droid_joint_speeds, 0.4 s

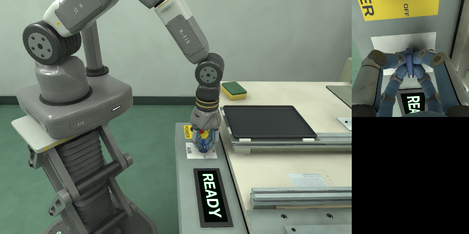R joints -30 46 97 0 35 34, 382 207 894, 2 1 -100, 100 -8 2, 10, tips 0 -12 121, 10 0 122, 0 12 122, -12 0 122. Torso joints 285. Camera 694 -259 1354, -56 62 -55, 73 68 2

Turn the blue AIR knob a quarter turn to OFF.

[0.00, -0.01, 0.00, 0.00, 0.00, 0.01, 0.84, 0.000, -0.073, 0.039, 0.094, 0.000, 0.067, 0.000, 0.100, 0.069, -0.096, 0.000, 0.068, 0.000]
